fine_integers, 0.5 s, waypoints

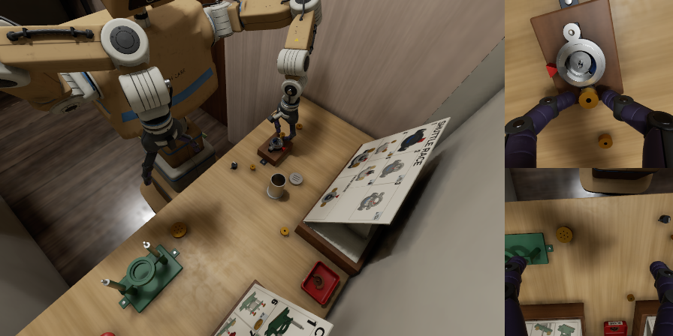R 368 -175 285, 0 0 -100, 0 100 0, 126, tips 0 -74 146, 0 74 147. L 398 255 85, 0 0 -100, -99 11 0, 27, tips 0 22 146, 0 -22 147. Base. Camera 736 -299 832, -35 41 -85, 70 71 6
36803,-17545,28514,-6,-31393,17,12610,0,-7440,14611,0,7365,14673,39790,25464,8519,20900,-23431,2,2681,0,2163,14582,0,-2178,14656,0,0,0

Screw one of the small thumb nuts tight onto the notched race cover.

36807,-17565,28511,-7,-31391,3,12610,0,-7436,14613,0,7360,14675,39853,25564,8595,20912,-23436,6,1512,0,1574,14582,0,-1471,14658,-1,-2,0
